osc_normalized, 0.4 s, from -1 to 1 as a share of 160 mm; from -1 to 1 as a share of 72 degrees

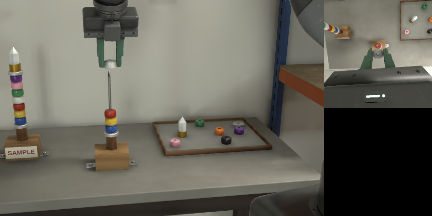R 620 201 264, 38 -7 -92, -19 -98 0, 27. Camera -311 465 465, 88 -37 -31, -38 -92 0

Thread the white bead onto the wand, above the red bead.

[0.112, -0.016, -0.039, 0.000, 0.000, 0.000, 1.00]
